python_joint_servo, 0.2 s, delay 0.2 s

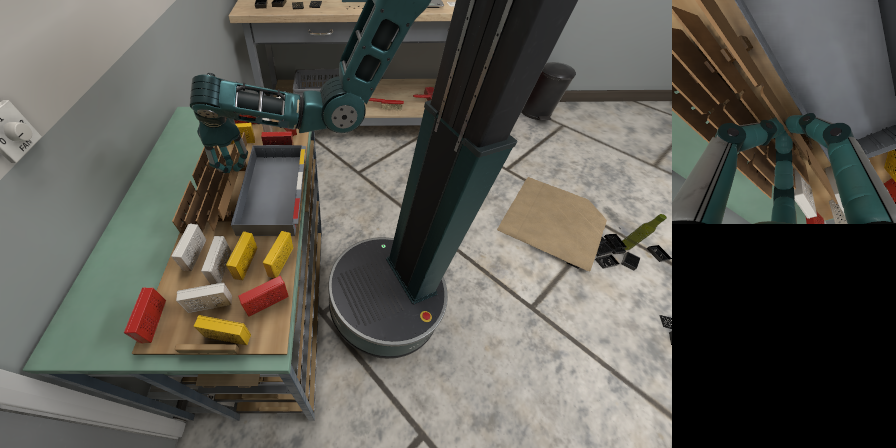R joints 15 18 88 -36 -89 -118, 473 -174 959, -1 0 -100, -13 99 0, 0, tips 0 -7 151, 9 5 152, -6 4 150. Torso joints 831. Base. Camera 444 517 1505, -22 -58 -78, -93 37 -1
arm.servo_j([0.264, 0.308, 1.542, -0.636, -1.547, -2.055])
arm.gripper.move(0.000)
arm.move_thumb(0.000, -0.007, 0.151)
arm.move_index(0.009, 0.005, 0.152)
arm.move_middle(-0.006, 0.004, 0.150)
torso.move(0.831)
base.move(0.000, 0.000, 0.000)

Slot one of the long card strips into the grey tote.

arm.servo_j([0.255, 0.212, 1.704, -0.631, -1.642, -2.111])
arm.move_thumb(0.000, 0.000, 0.147)
arm.move_index(-0.003, -0.002, 0.144)
arm.move_middle(0.003, -0.001, 0.145)
